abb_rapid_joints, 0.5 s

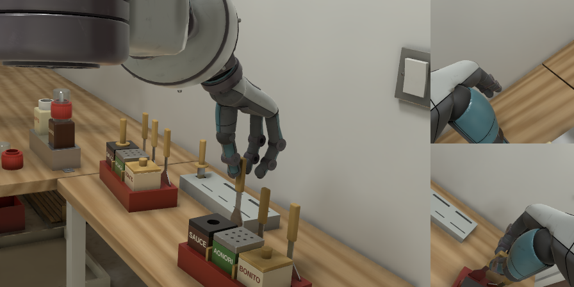R joints 133 60 -114 117 62 -53 57, 720 -226 180, 3 1 -100, 98 20 3, 10, tips 30 48 154, 31 74 154, 6 83 154. L joints 36 70 13 119 68 -87 23, 602 500 264, 0 0 -100, -100 0 0, 119, tips 21 14 152, 30 -130 154, 6 -130 154. Torso joints 459. Base. Camera 221 -1101 516, 43 85 -29, 90 -43 7
T_ROB_R: MoveAbsJ [133.1,59.8,-113.6,117.1,62.2,-53.2,57.3], vmax, fine, tool0;
T_ROB_R: g_MoveTo 10.0;
T_ROB_R: Set_thumb [30.2,48.1,153.8];
T_ROB_R: Set_index [30.7,73.6,153.6];
T_ROB_R: Set_middle [6.0,83.4,154.3];
T_ROB_L: MoveAbsJ [35.8,70.2,13.4,119.4,67.6,-86.7,23.2], vmax, fine, tool0;
T_ROB_L: g_MoveTo 119.0;
T_ROB_L: Set_thumb [21.4,13.5,151.9];
T_ROB_L: Set_index [29.9,-129.6,153.6];
T_ROB_L: Set_middle [5.8,-130.1,154.5];
Set_torso [459.0];
Set_base [0.0,0.0,0.0];

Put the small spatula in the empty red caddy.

T_ROB_R: MoveAbsJ [132.5,59.8,-113.6,117.2,61.4,-52.9,57.7], vmax, fine, tool0;
T_ROB_R: g_MoveTo 0.0;
T_ROB_R: Set_thumb [31.3,58.8,150.1];
T_ROB_R: Set_index [30.3,66.7,151.7];
